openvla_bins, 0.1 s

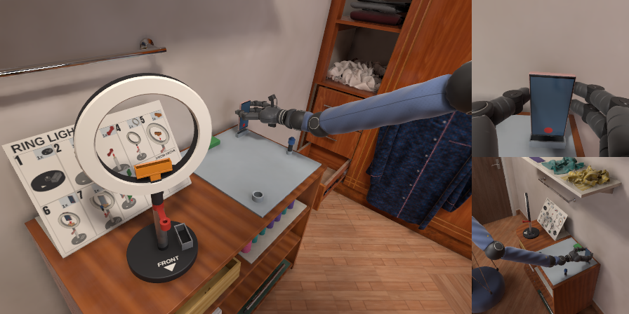R 43 -205 1176, -75 -26 61, 66 -38 65, 60, tips 0 -41 176, 15 42 178, -15 42 178. Base. Camera 617, 7 -83 -56

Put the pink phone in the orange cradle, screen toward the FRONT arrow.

128 129 125 128 128 128 76 128 128 128 128 128 128 128 128 128 128 128 128
